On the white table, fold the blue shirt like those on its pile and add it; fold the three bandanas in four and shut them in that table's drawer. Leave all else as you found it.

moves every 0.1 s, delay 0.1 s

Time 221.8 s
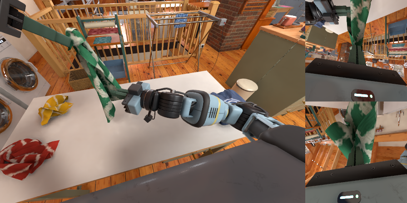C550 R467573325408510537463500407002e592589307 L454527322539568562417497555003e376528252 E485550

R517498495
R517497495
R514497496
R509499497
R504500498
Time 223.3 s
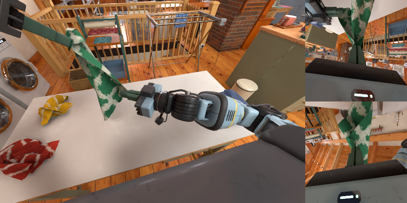C550 R475571322408510537463500407002e600587304 L454527322539569562417497555003e376528252 E485550

hold
hold
hold
hold
hold
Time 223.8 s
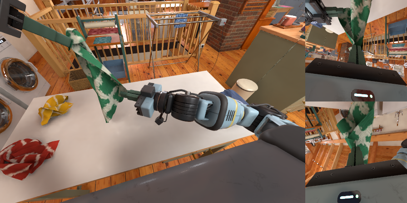C550 R475571322408510537463500407002e600587304 L454527322539569562417497555003e376528252 E485550

hold
hold
hold
hold
hold
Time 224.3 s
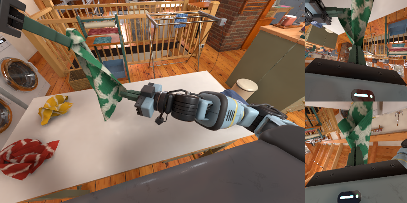C550 R475571322408510537463500407002e600587304 L454527322539569562417497555003e376528252 E485550

hold
hold
hold
hold
hold
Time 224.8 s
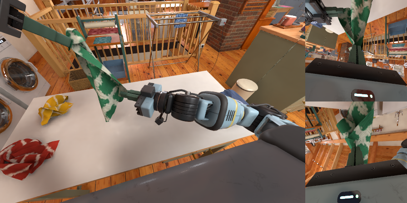C550 R475571322408510537463500407002e600587304 L454527322539569562417497555003e376528252 E485550

hold
hold
hold
hold
hold
hold
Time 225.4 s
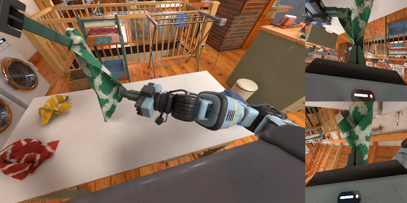C550 R475571322408510537463500407002e600587304 L454527322539569562417497555003e376528252 E485550

R501500500
R505499503501499498500 L499502501500501501500
R510498506501498495500 L499504501500502502500
R515497509501498491500 L498506502500504503500
R518496510501497489500 L497507503499505504500
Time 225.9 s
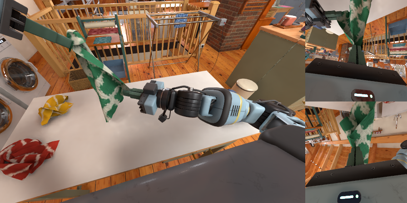C550 R478571324408515536464503407002e603583305 L454528322538569561418495557003e376528252 E485550

R519495511501496488500 L497509504499505505500
R519494512501497488500 L497509504499505505500
R518494511501497488500e514457502 L497509503499505505500
R516494511501497487500e510459502 L498509503500505505500
R515493511502497487500e509465500 L498509504500505505500
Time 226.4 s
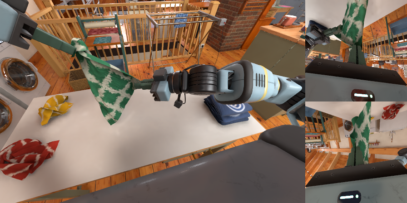C550 R489568331412537531472513405002e614556308 L452533324537574556425488566003e377530253 E485550

R514493510502496488500 L498509504499505505500
R513493510501497488500 L498509503499505505500
R511494509501497488500 L498511504500505505500
R510492508501497488500 L498510504500505505500
R509492508501497488500 L498509504499505505500
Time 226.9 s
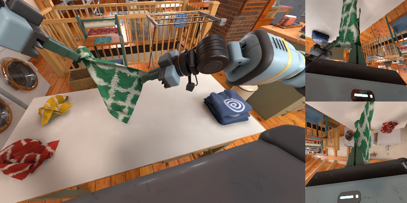C550 R496564336421555527482521404002e615544308 L451539326535578552434482573003e378532255 E485550

R509492509502496487500 L498510504499505505500
R508491509502496488500 L499511503500505504500
R507490508501497488500 L499511503500505504500
R507490508501497488500 L499511504499505505500
R507489508502497488500e490482504 L499511504499505505500
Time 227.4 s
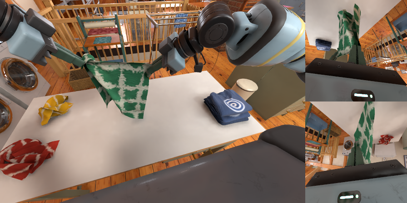C550 R500559341434572524494526404002e610536311 L450545329533582547443477579003e379534258 E485550

R506489508502497488500 L498511504500505505500
R505488507502497487500 L498511504500505505500
R504488507501497488500 L498511504499505505500
R503490506501497491500 L499510503499504504500
R502493504501498493500 L499507502500503503500
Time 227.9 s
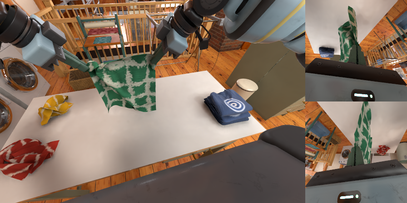C550 R503552345450584522506529405002e603527313 L450551331530585544453474584002e380535259 E485550

hold
hold
hold
hold
hold
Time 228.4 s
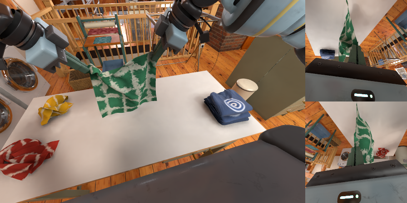C550 R503552345453585522507529405002e601526313 L450551331529585543454473585002e380535260 E485550

hold
hold
hold
hold
hold
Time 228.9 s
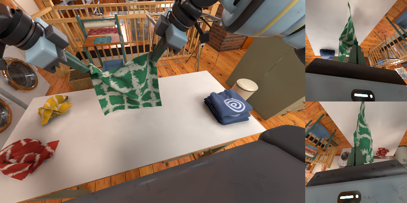C550 R503552345453585522507529405002e601526313 L450551331529585543454473585002e380535260 E485550

hold
hold
hold
hold
hold
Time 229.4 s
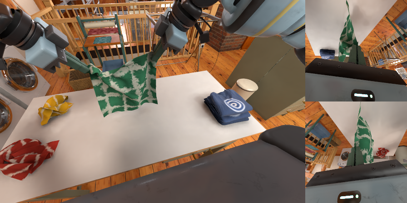C550 R503552345453585522507529405002e601526313 L450551331529585543454473585002e380535260 E485550

hold
hold
hold
hold
hold
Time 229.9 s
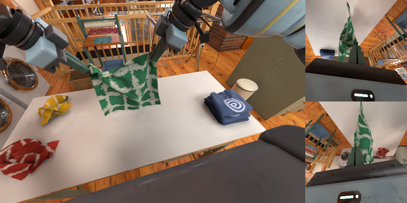C550 R503552345453585522507529405002e601526313 L450551331529585543454473585002e380535260 E485550

hold
hold
hold
hold
hold
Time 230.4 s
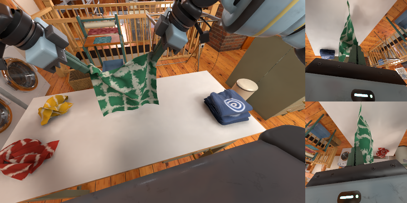C550 R503552345453585522507529405002e601526313 L450551331529585543454473585002e380535260 E485550

hold
hold
hold
hold
hold
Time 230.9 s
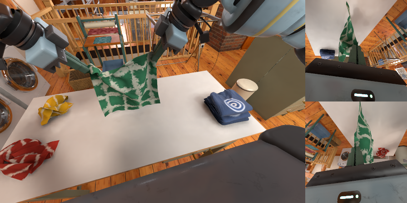C550 R503552345453585522507529405002e601526313 L450551331529585543454473585002e380535260 E485550

hold
hold
hold
hold
hold
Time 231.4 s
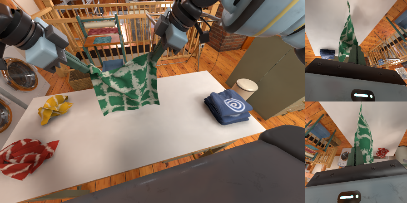C550 R503552345453585522507529405002e601526313 L450551331529585543454473585002e380535260 E485550

hold
hold
hold
hold
hold
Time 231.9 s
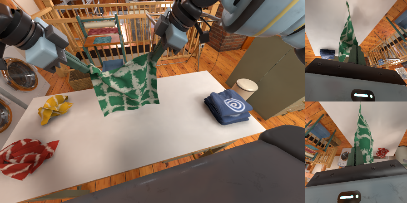C550 R503552345453585522507529405002e601526313 L450551331529585543454473585002e380535260 E485550

hold
hold
hold
hold
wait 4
R500500505501500499500 L498501504500501502500
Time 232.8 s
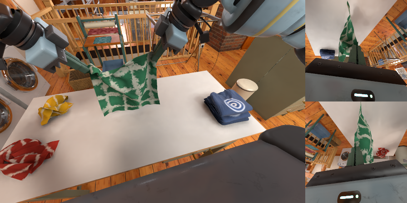C550 R503552345453585522507529405002e601526313 L450551331529585543454473585002e380535260 E485550

R500501510503500498500 L496502508501501504500e502494501
R500503515504500497500 L493503512502501505500e503494502
R501504518505500496500 L490503515503502507500e504497504
R501506519506500495500 L489505516503502508500
R501503520506500495500 L490503517503501507500
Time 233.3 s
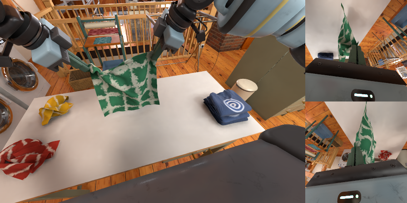C550 R503554352457586528509535407002e598526315 L446554337522586546459466585002e382534262 E485550

R501502516505500496500 L492502513502501506500
R501502511503500498500 L494502509502501505500
R501501506502500499500 L497501505
hold
hold
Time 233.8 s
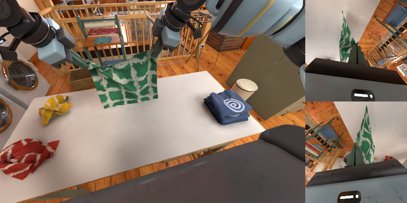C550 R504555359462586533511540409002e596526316 L443555342516586548464460584002e384534263 E485550

hold
hold
hold
hold
hold
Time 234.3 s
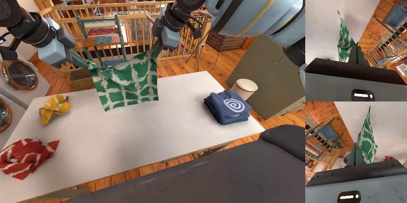C550 R504555359462586534511540409002e596526316 L443555342516586548464460584002e384534263 E485550

hold
hold
hold
hold
hold
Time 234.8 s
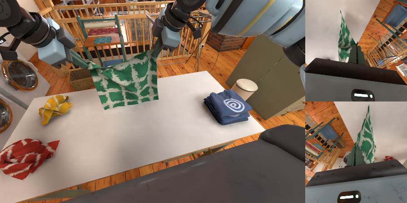C550 R504555359461586534511540409002e596526316 L443555342516586548464460584002e384534263 E485550

hold
hold
hold
hold
hold
